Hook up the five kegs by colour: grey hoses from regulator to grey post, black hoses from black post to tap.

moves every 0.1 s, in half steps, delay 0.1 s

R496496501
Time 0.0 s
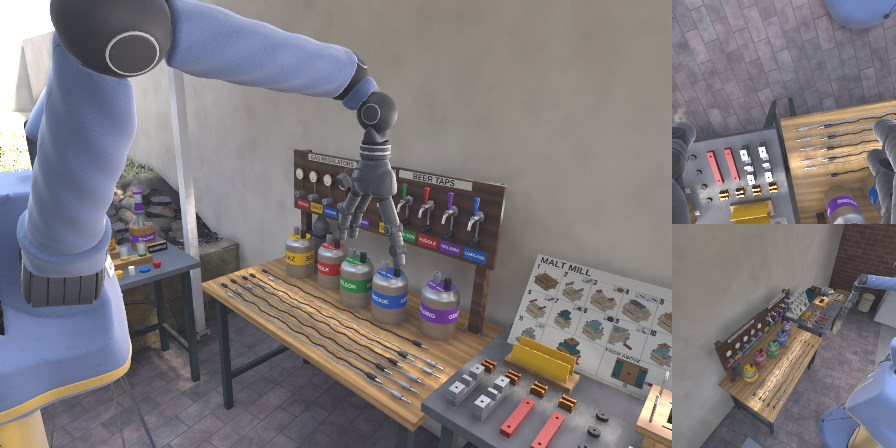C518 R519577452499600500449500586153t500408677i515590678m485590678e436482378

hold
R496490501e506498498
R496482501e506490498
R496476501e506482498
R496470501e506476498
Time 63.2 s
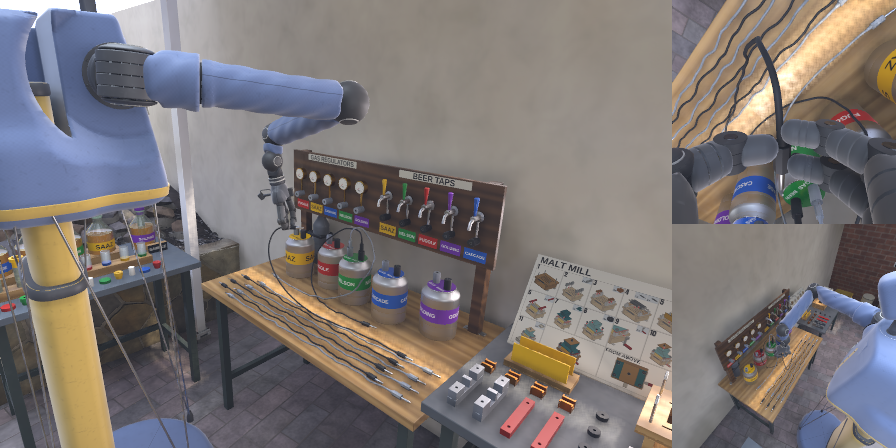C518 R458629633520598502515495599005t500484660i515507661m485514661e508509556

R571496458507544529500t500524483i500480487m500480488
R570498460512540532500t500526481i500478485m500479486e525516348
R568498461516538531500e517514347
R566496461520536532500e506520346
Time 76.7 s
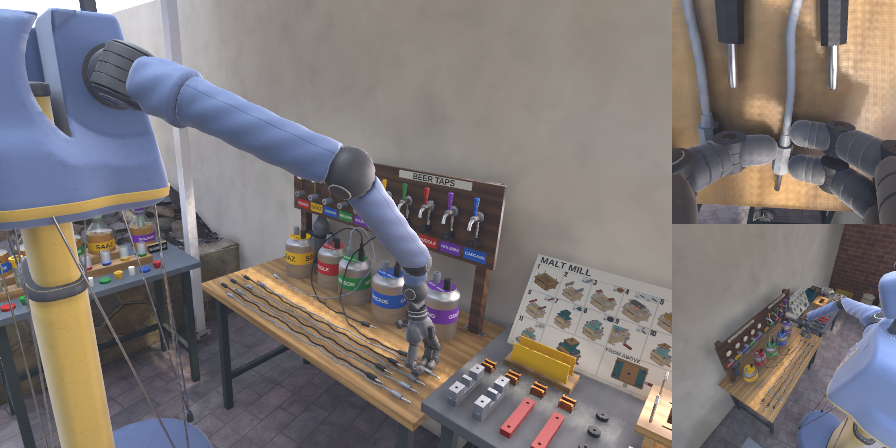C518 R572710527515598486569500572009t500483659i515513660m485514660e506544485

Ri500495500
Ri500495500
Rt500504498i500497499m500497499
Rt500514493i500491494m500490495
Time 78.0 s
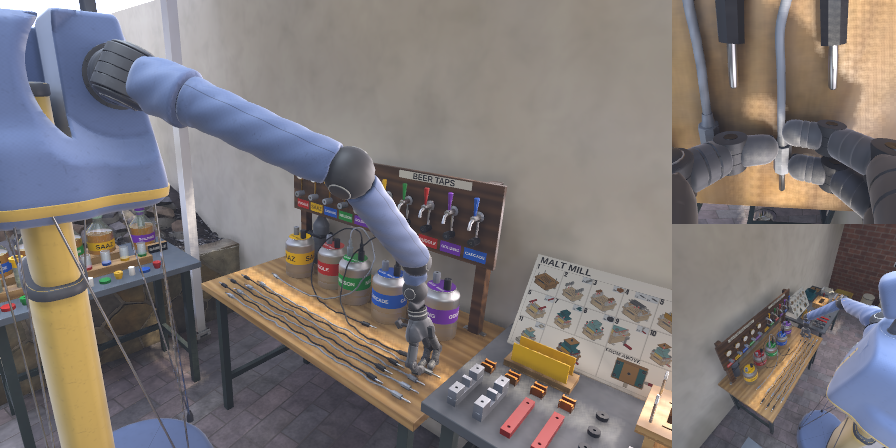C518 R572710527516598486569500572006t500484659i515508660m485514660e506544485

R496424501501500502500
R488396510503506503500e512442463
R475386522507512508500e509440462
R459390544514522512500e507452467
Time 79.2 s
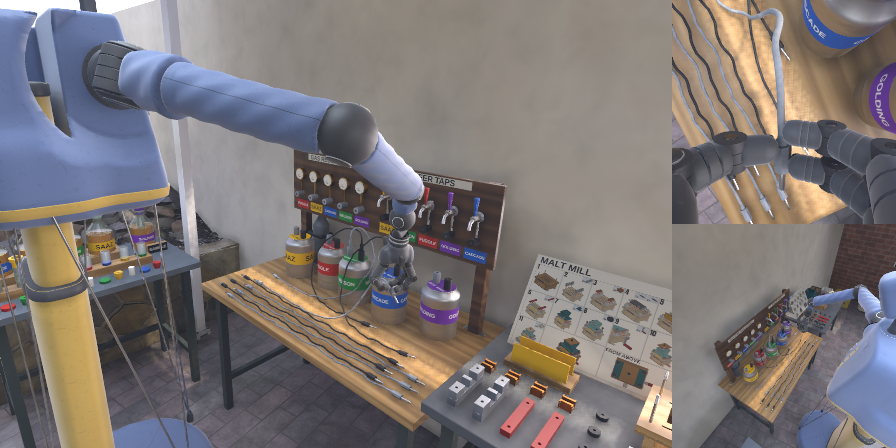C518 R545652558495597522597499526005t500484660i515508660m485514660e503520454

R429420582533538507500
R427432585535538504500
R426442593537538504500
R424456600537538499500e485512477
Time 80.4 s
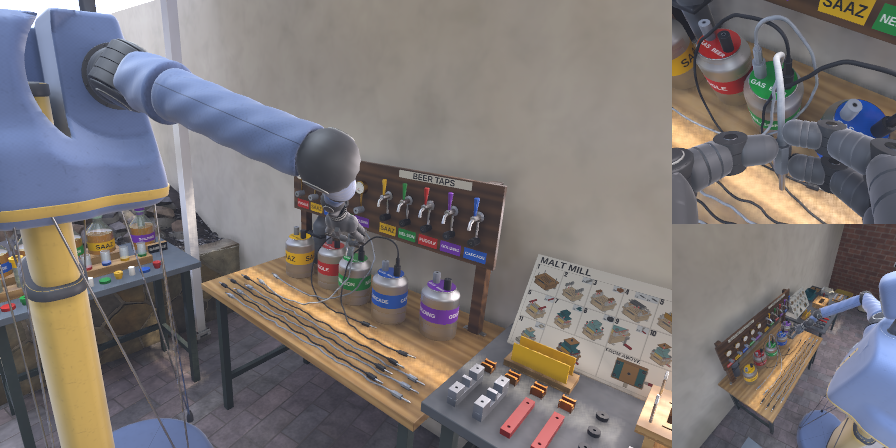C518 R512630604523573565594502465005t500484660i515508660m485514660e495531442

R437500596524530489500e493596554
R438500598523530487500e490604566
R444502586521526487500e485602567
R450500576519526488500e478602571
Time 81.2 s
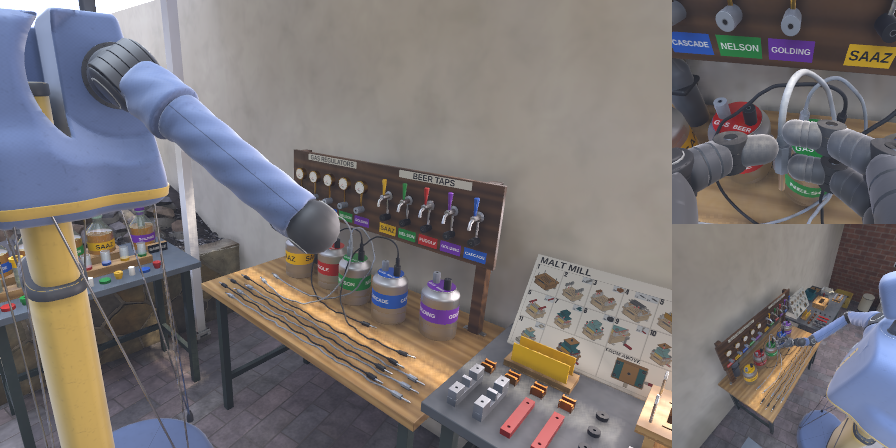C518 R493631638556549567575504435005t500484660i515508660m485514660e487573470

R463502563512520486500
R463502565512522486500e442590626
R464502567512522484500e435584632
R470504574510522484500e430574634
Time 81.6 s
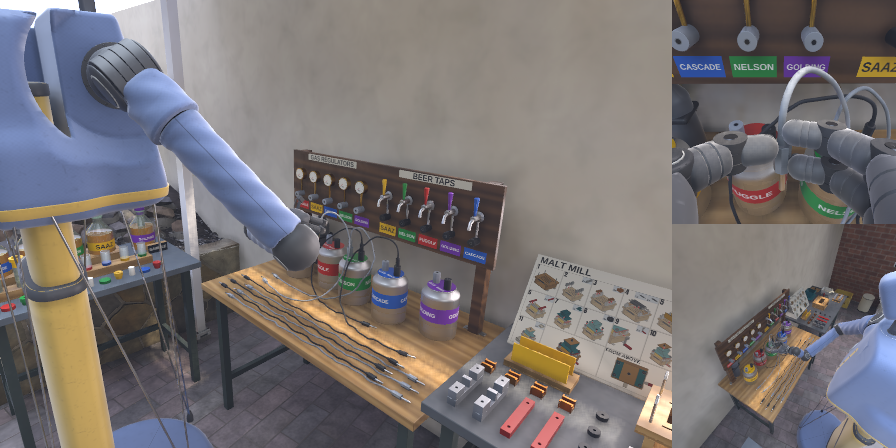C518 R485631651569538562566504425005t500484660i515508660m485514660e475594493

R485506588510522484500e429562638
R496506599509522483500e427550639
R518510601506516486500e426544608
R541512594504510493500e425542571
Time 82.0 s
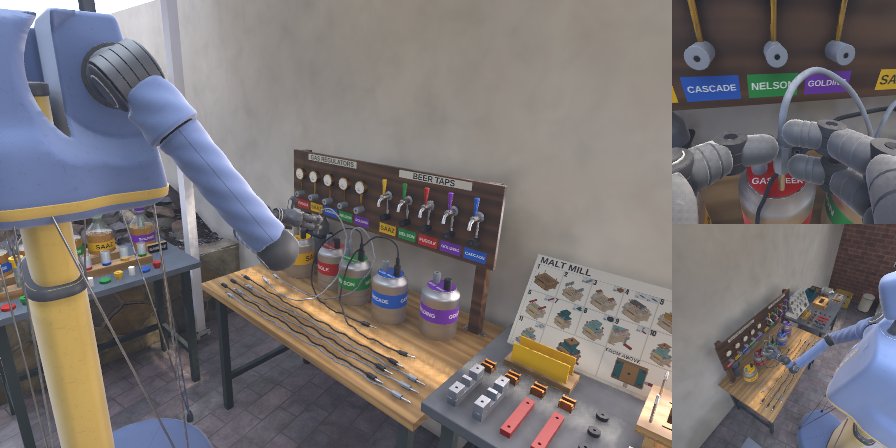C518 R484633671581526553554504416005t500484660i515508660m485514660e460608522

R551512572503504495500e453524545
R546508555t500525482i500481487m500479488e489500534
R529502533e506490519
R510496514e506494507
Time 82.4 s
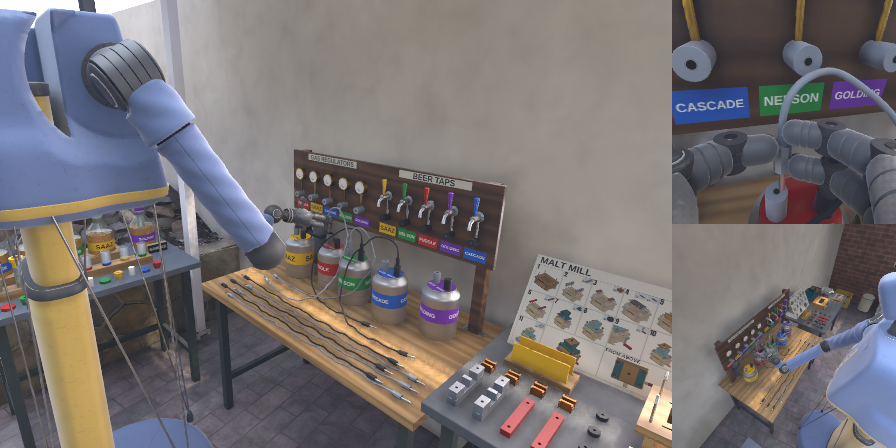C518 R495636685583523550551503414005t500484660i515508660m485514660e450613535

Re506498500
hold
hold
hold
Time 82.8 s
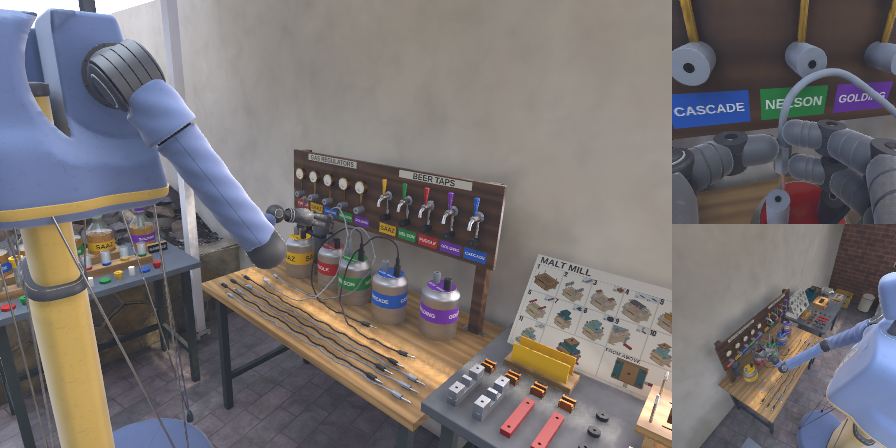C518 R495636686583523551552503414005t500484660i515508660m485514661e450612535

R498498501500500500500
hold
hold
hold
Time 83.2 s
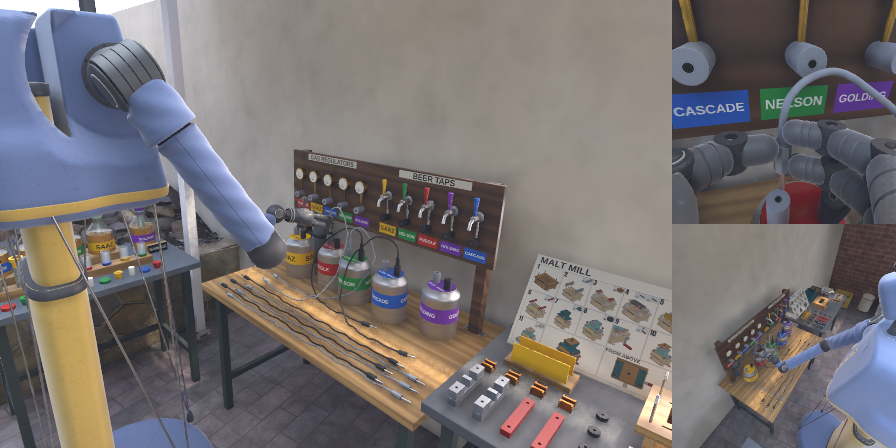C518 R495636686583523551552504414005t500484660i515508660m485514661e450612535

R495508504
R495520504501500502500
R495518504
R496512501
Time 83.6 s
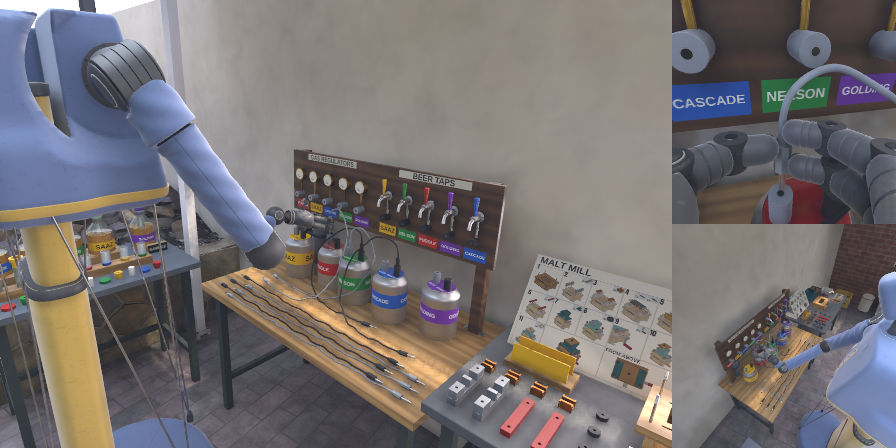C518 R495639686583523551551504414005t500484660i515508660m485514661e449613535

R498510501
R498508499
R498504499
Re506494500
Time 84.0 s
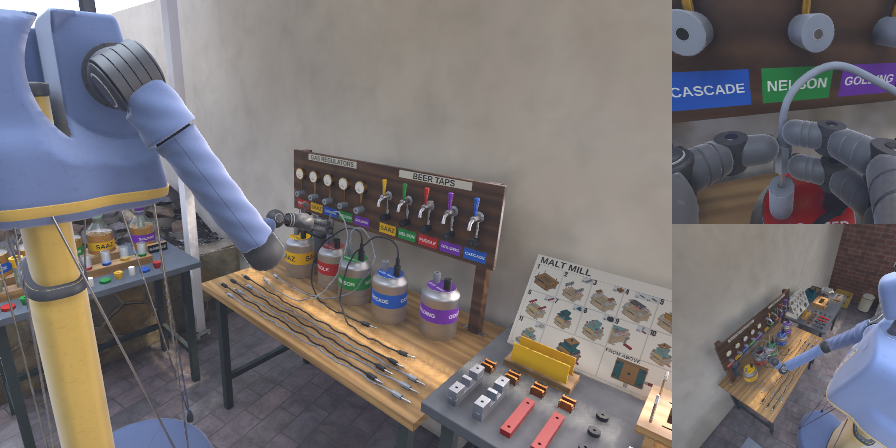C518 R495642686583523551551504414005t500484660i515508660m485514661e448614535

R498496501
hold
hold
R498504499
R498512499
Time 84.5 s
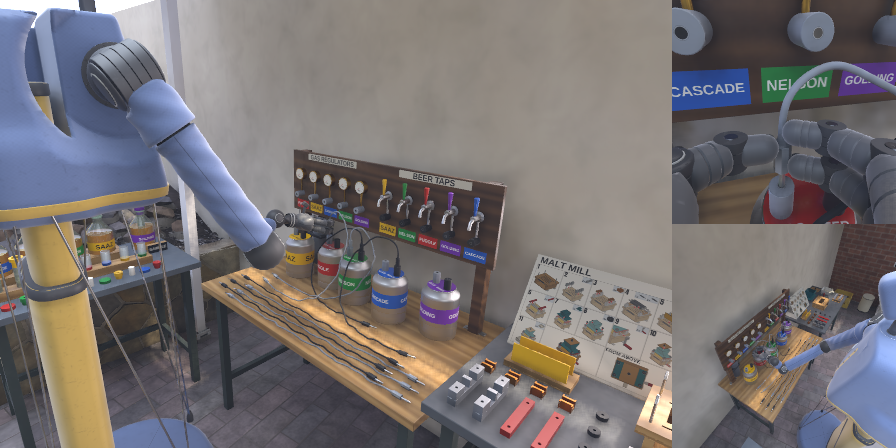C518 R495642686583523551551505414005t500484660i515508660m485514661e448613536

R496518499
R496522499
R498524501
R498524499e500502500
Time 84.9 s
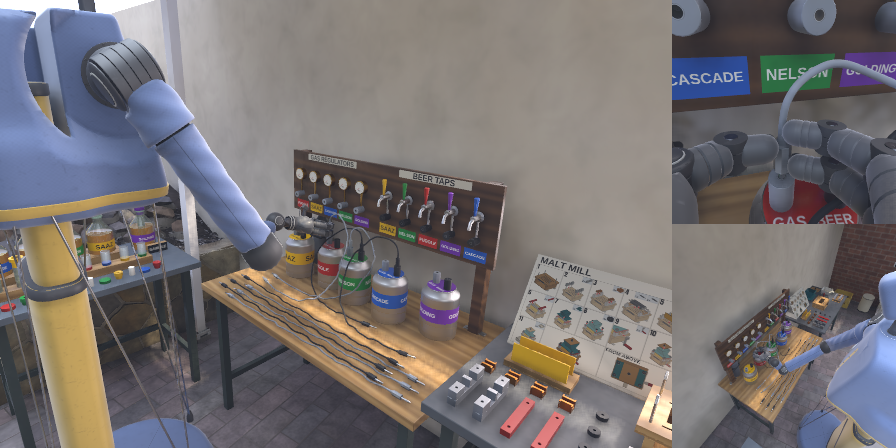C518 R495645686583523551551505414005t500484660i515508660m485514661e447614535

R498526499
R500520500
hold
hold
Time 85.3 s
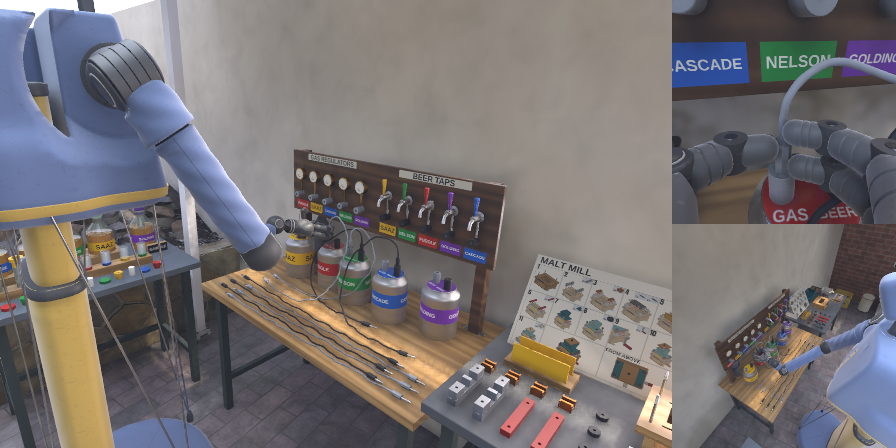C518 R495648686583523551551505414005t500484660i515508660m485514661e446615536

R500508500
R500502500
R498500501
hold
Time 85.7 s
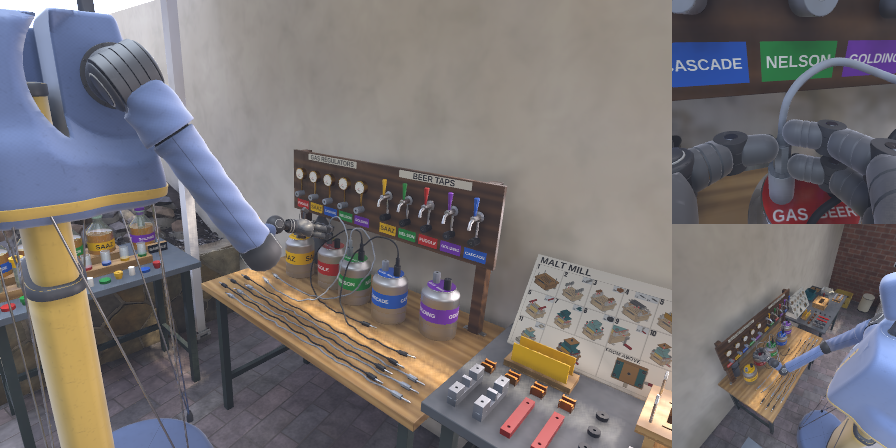C518 R495648686583524551552505414005t500484660i515508660m485514661e447615536

hold
R500498500i500481488
R500496500t500516489i500490492m500487492
R498492501t500502496i500505498m500500498
R498488501t500494499i500513500m500507500
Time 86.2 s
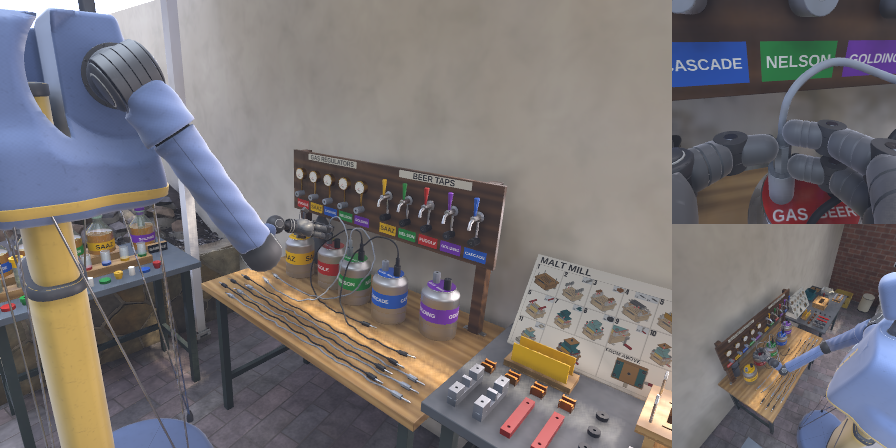C518 R495648686583524551552504414006t500484660i515508660m485514661e446615535

R498480501t500492499i500514500m500508500
R498474499i500512501m500508500
R498470499t500497500i500505500m500504500e513492500
R498468501i500501500m500501500e515490502
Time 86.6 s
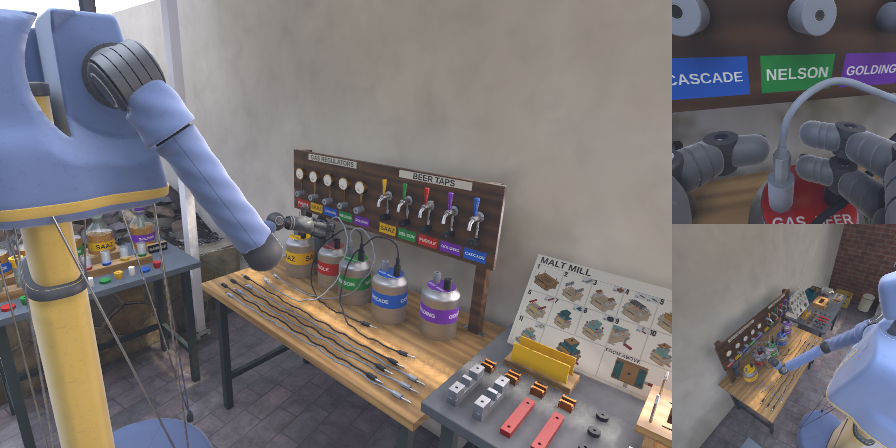C518 R495644686583524551551504414023t500477658i515522660m485522660e447614535

R498480501i500499500
R496494501m500499500
Ri500499500
R496496501
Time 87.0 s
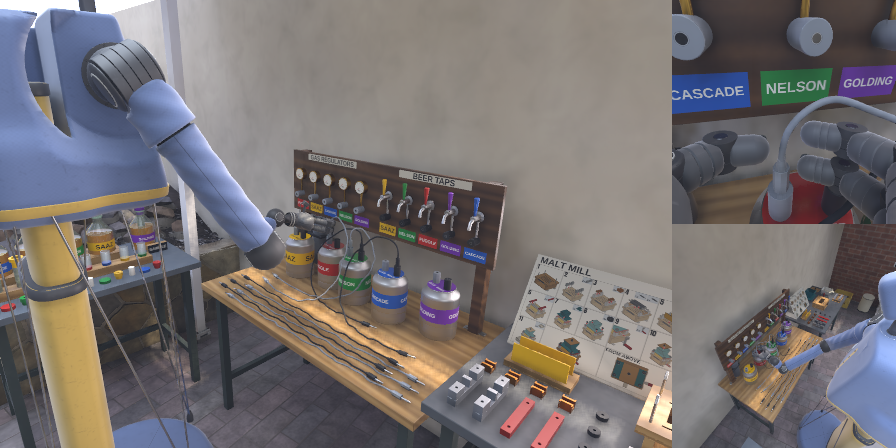C518 R495641686583524551552504414023t500477658i515522660m485522660e449613535

hold
hold
R496498499
hold
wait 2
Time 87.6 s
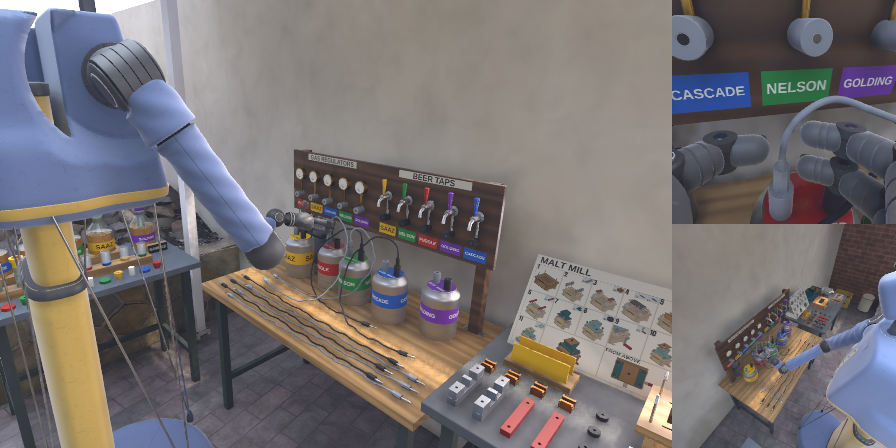C518 R495641686583523551552504414023t500477658i515522660m485521660e449613535

R463496482
R426494462500498500500e480516475
R403490448500494500500e483518457
R398488447497486503500e488516439
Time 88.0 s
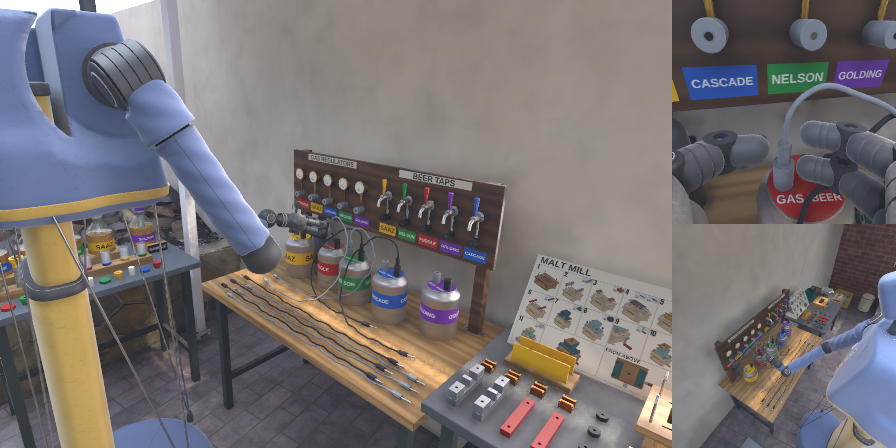C518 R485640681582524552553505415023t500477658i515522660m485521660e446615532

R414490463492470509500e505508405
R438488483488456514500e545482386
R456488492486454515500e577458393
R468488497487458512500e583444415
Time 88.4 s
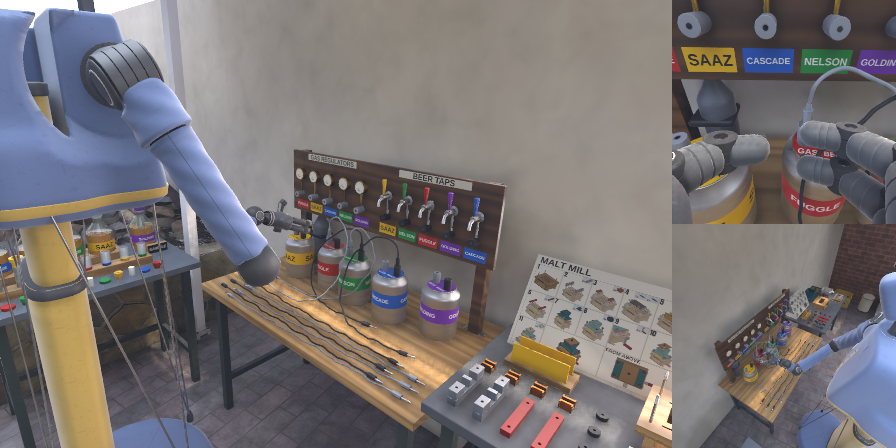C518 R468638674565534568571504430023t500477658i515522660m485521660e448616514

R471490500488460510500e578442426
R471488502486460508500e573440436
R471488500486458508500e568440448
R473488500486458508500e565440460
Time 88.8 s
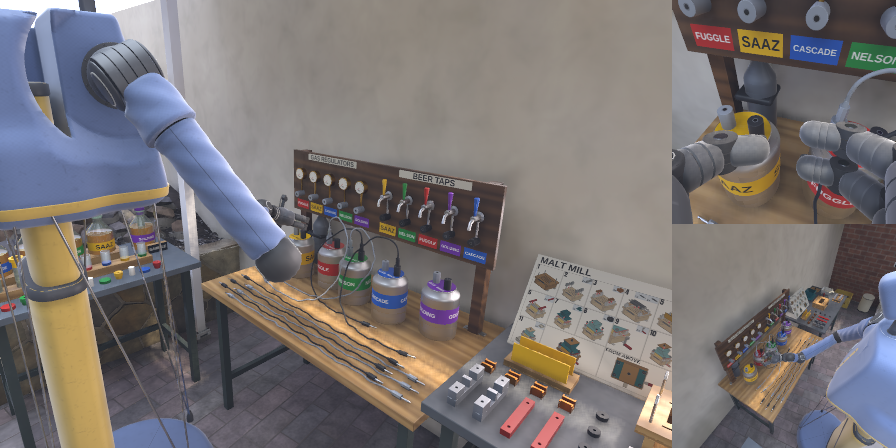C518 R461637675541545579588503452023t500477658i515522660m485521660e463605500

R473490500483458507500e563440479
R473488502481456506500e564438497
R471490502481454506500e565436514
R467488502478450504500e567430536
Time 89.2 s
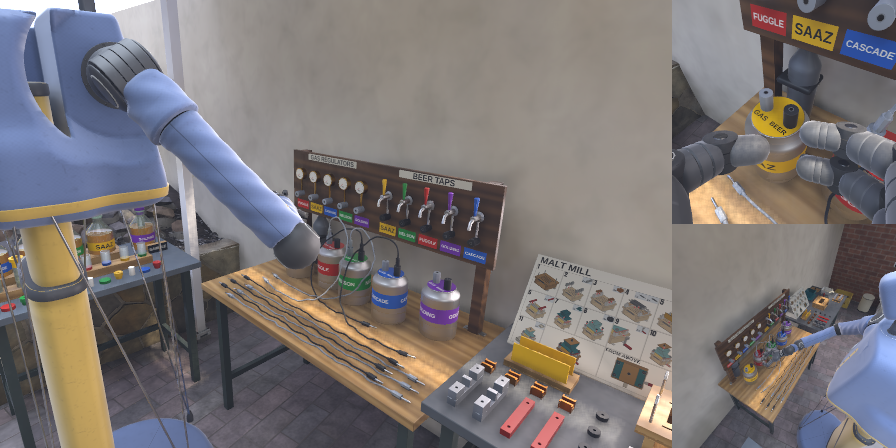C518 R454635675515555582598503480023t500477658i515522660m485521660e476594496

R461486503473442502500e568424559
R457486504471440500500e564424581
R458486506470440497500e558424597
R458486506472438492500e548426611
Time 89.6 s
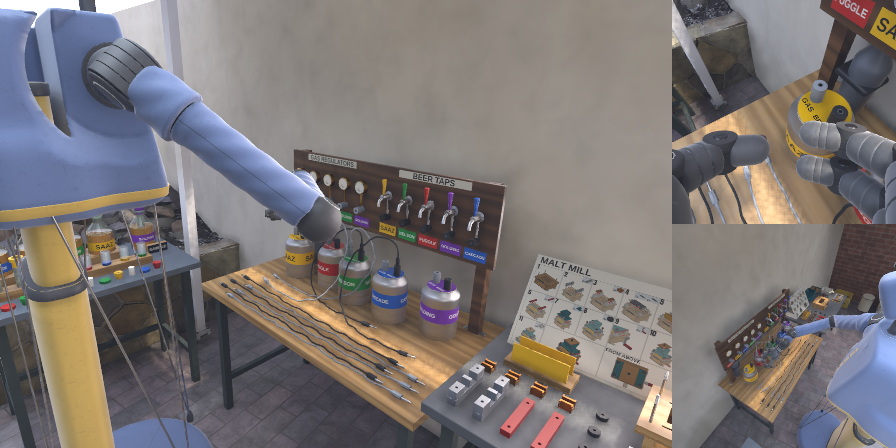C518 R445633676483569570598502521023t500477658i515522660m485521660e489580507

R454482508474438491500e538424620
R454484508473438487500e526426628
R456486507475438485500e516428635
R459494508478440482500e505432634
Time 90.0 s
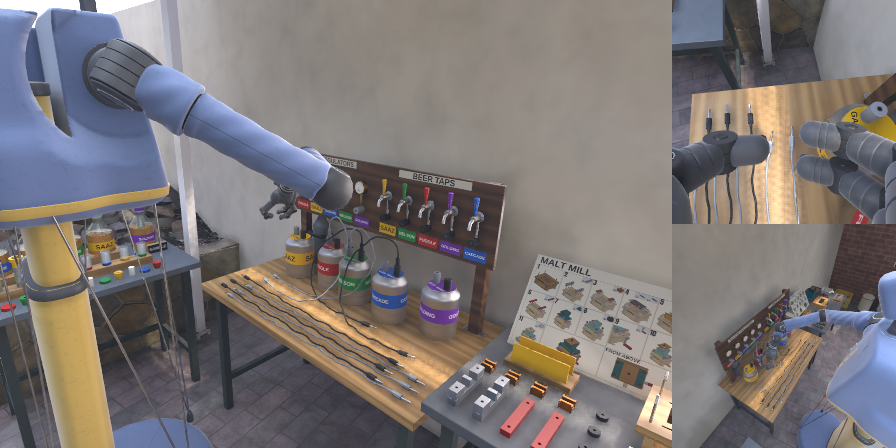C518 R436631677464582544579501562023t500477658i515522660m485521660e496565531

R461500508482440480500e492434634
R463504509484440480500e489424629
R467510508487444479500e484428620
R471518509491446476500e477432611
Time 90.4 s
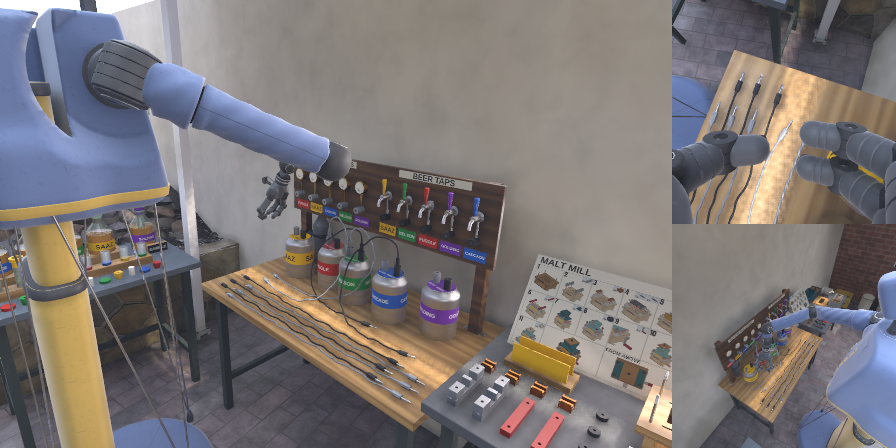C518 R428633678462591517544501590023t500477658i515522660m485521660e496551558

R471526509493444475500e474408616
R473532508494442475500e471388617
R477536507497440476500e462410603
R479536506502440479500e456456582
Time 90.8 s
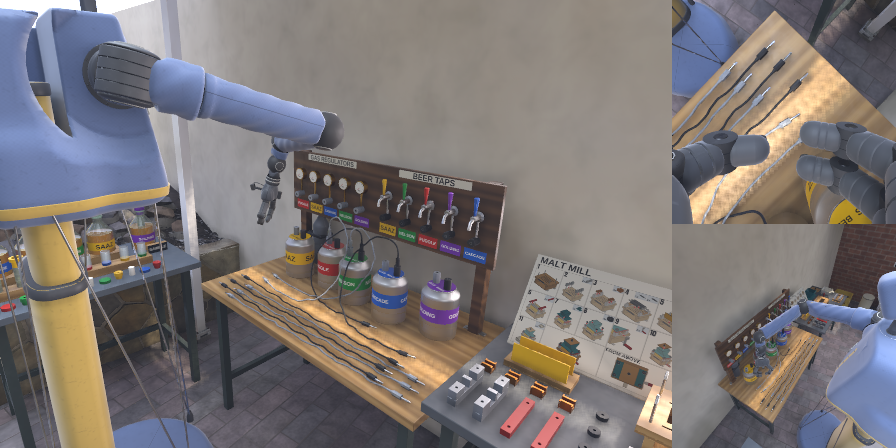C518 R422640679476597500502501600023t500477658i515522660m485521660e491531583

R479536506505440482500e458480563
R478538504506440484500
R476538505506440486500
R475540507507440488500
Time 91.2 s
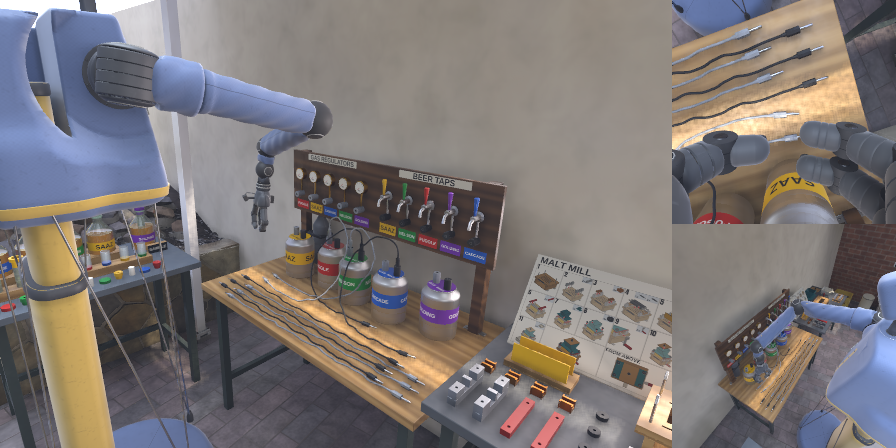C518 R419649680490599495456500590023t500477658i515522660m485521660e482524598

R475540507508438491500
R478538504508438493500e479512519
R478538504508438493500
R478540504509436495500
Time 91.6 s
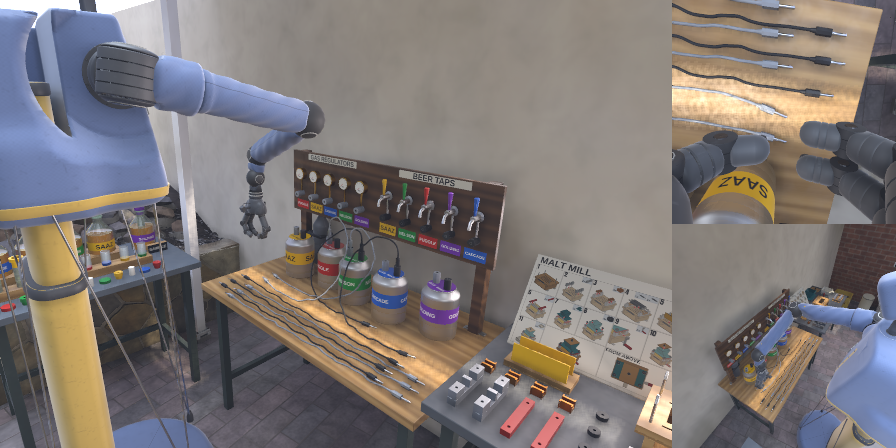C518 R414658681498600498420500560023t500477658i515522660m485521660e475524605

R478540504511436497500
R478538504512438498500
R480538504510438499500e492498509
R480538504511438501500
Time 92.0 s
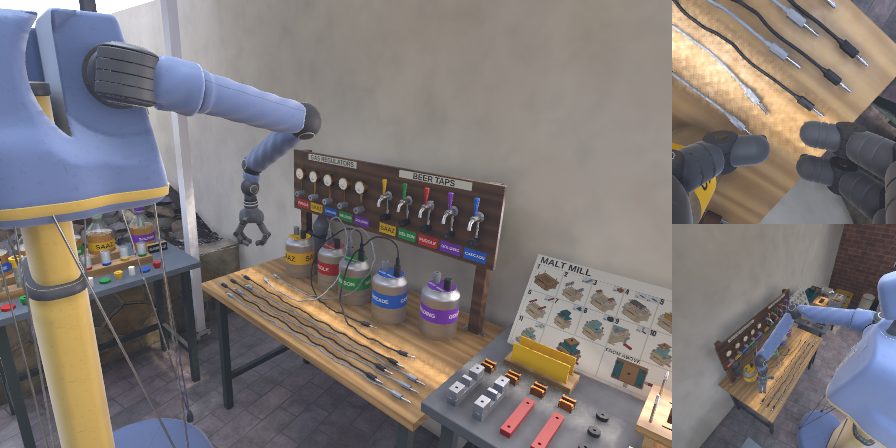C518 R410668683499600506401498515023t500477658i515522660m485521660e472526608

R480538504511438503500
R480540504509438503500
R481540506509436503500e498530492
R481546506510436505500e500542485
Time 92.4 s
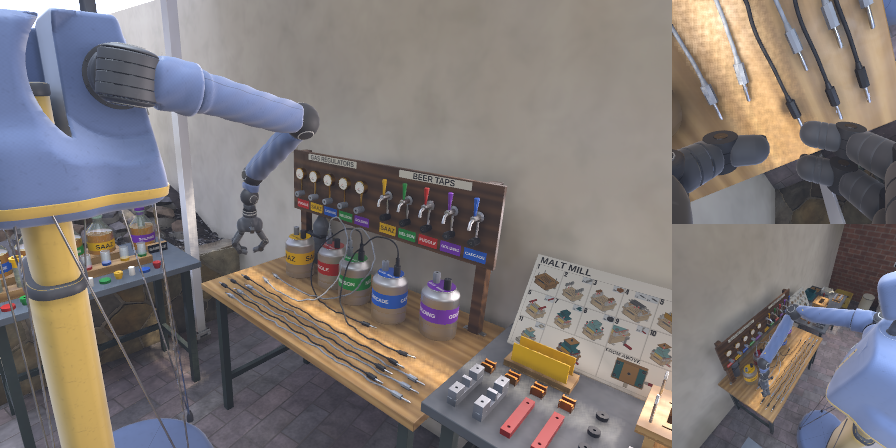C518 R406677684493599511406497467023t500477658i515522660m485521660e471526609

R485564505508440506500e493556485
R487578504508450506500e486578481
R490580501505470503500e480586481
R496564499502490501500e480562489
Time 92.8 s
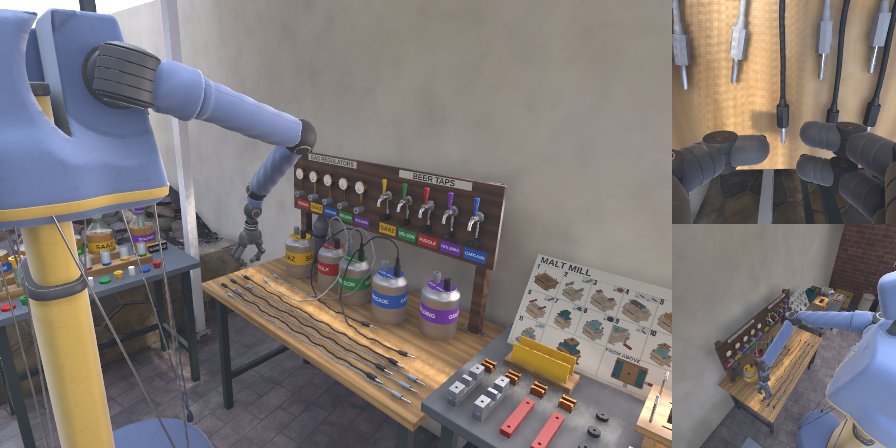C518 R403692685484598511427496431023t500477658i515522660m485521660e469538607

R498534499
R500506500502500499500
hold
hold
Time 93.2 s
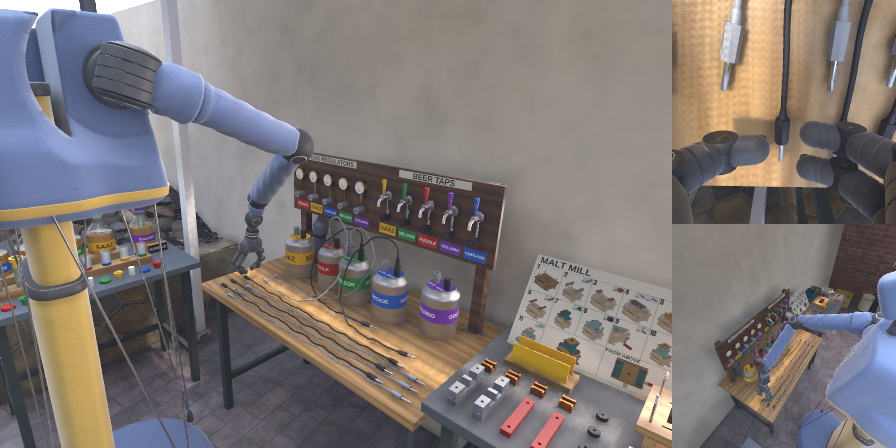C518 R403699685483598512429496429023t500477658i515522660m485521660e466546605

R499522502e489534491
R499544502e482560482
R498550499e479556485
R498540501
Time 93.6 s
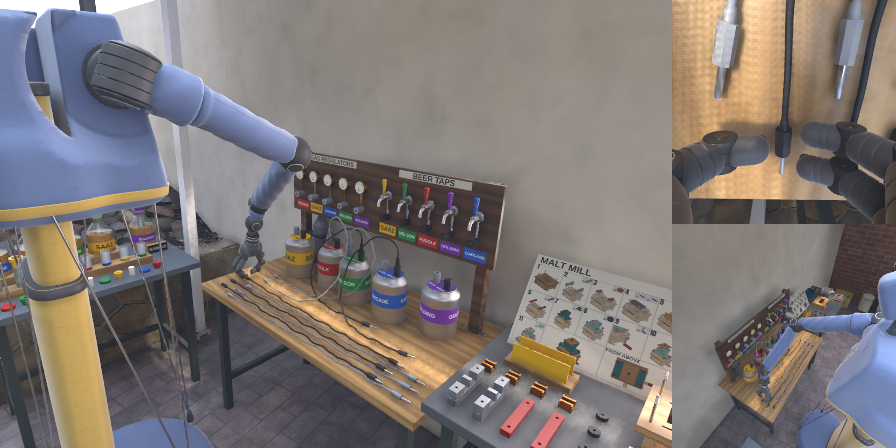C518 R403706685483598512429496430023t500477658i515522660m485521660e465553603

R498522501
hold
hold
hold
Ri500500501
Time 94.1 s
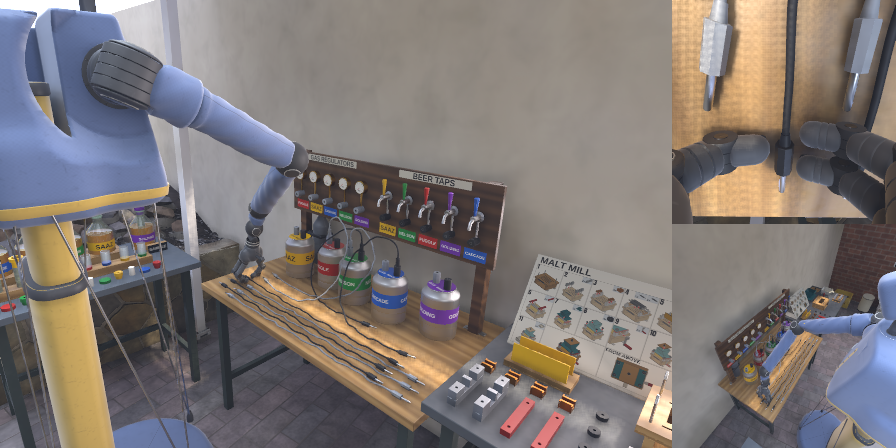C518 R403710685483598512429496430023t500477658i515521659m485521660e462557602

Rt500504500i500497501m500496500
Ri500496500m500495500
R498498501t500504500i500495500m500495500
Rt500504500i500495500m500495500
Ri500496500m500495500
